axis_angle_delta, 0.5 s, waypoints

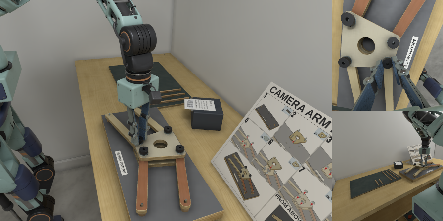R 447 -355 100, 0 0 -100, -87 -49 0, 22. Base. Camera 302 -897 541, 33 78 -53, 93 -36 5

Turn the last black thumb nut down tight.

position: 0.0 0.0 0.0; rotation: 0.01 0.02 1.00 2.4; gripper: 3.8
base: 0.0 0.0 0.0
